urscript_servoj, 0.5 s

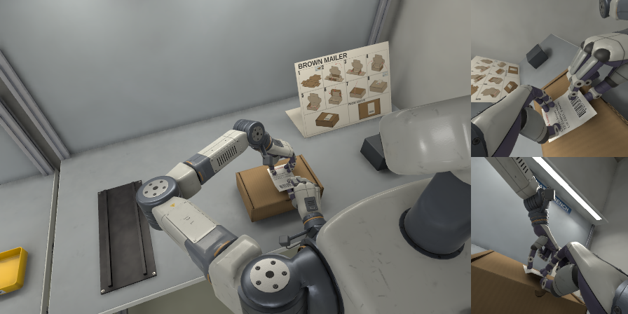R joints 1 13 -63 115 -86 -72 86, 438 -10 101, 86 -4 -51, 49 -17 85, 9, tips 15 29 125, 16 61 125, 6 43 73, -10 41 66, -21 40 59. L joints 73 27 -84 90 96 -56 -36, 516 -14 91, 0 0 -100, 2 100 0, 34, tips 17 -23 124, 25 -73 126, 6 -71 125, -10 -41 66, -21 -39 60. Torso joints 671. Base. Camera -62 303 868, 65 -18 -74, -33 -94 -5
servoj([0.0162, 0.2345, -1.1058, 2.0007, -1.4927, -1.2636, 1.4998]) # right
rq_move(232) # right
set_thumb([0.015, 0.029, 0.125]) # right
set_index([0.016, 0.061, 0.125]) # right
set_middle([0.006, 0.043, 0.073]) # right
set_ring([-0.010, 0.041, 0.066]) # right
set_little([-0.021, 0.040, 0.059]) # right
servoj([1.2764, 0.4798, -1.4717, 1.5731, 1.6721, -0.9771, -0.6247]) # left
rq_move(166) # left
set_thumb([0.017, -0.023, 0.124]) # left
set_index([0.025, -0.073, 0.126]) # left
set_middle([0.006, -0.071, 0.125]) # left
set_ring([-0.010, -0.041, 0.066]) # left
set_little([-0.021, -0.039, 0.060]) # left
set_torso([0.671])
set_base([0.000, 0.000, 0.0000])

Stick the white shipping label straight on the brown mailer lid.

servoj([-0.0573, 0.2524, -1.1696, 2.0696, -1.5674, -1.3089, 1.4769]) # right
rq_move(244) # right
set_thumb([0.015, 0.032, 0.124]) # right
set_index([0.017, 0.060, 0.125]) # right
set_middle([0.006, 0.043, 0.074]) # right
set_little([-0.021, 0.039, 0.060]) # right
servoj([1.2659, 0.4772, -1.4774, 1.5568, 1.6679, -0.9734, -0.6370]) # left
rq_move(160) # left
set_thumb([0.013, -0.023, 0.124]) # left
set_index([0.024, -0.074, 0.126]) # left
set_middle([0.006, -0.073, 0.126]) # left
set_base([0.000, 0.000, -0.0001])
